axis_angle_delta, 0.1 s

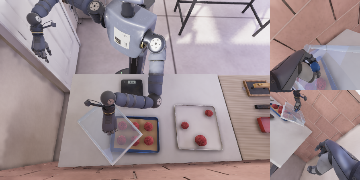R 467 -338 221, 19 17 -97, 72 64 26, 39, tips 15 10 125, 15 84 126, 6 44 74, -10 40 66, -21 39 60. L 594 246 175, 1 -1 -100, -83 -56 0, 23, tips 15 -25 124, 21 -64 126, 4 -62 125, -13 -57 122, -27 -59 109. Base. Camera 626 405 1001, -35 -18 -92, -56 83 5

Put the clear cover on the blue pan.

right position: -0.1 0.0 0.0; gripper: 3.9; thumb: 0.0 0.0 0.0; index: 0.0 0.0 0.0; middle: 0.0 0.0 0.0; ring: 0.0 0.0 0.0; little: 0.0 0.0 0.0
left position: -1.4 3.1 0.1; rotation: 0.04 0.03 1.00 9.0; gripper: 0.8; thumb: 0.1 -1.3 -0.3; index: -0.1 1.0 -0.3; middle: 0.0 0.2 -0.1; ring: 0.0 0.0 0.0; little: 0.0 -0.1 0.0
base: 0.0 0.0 0.0
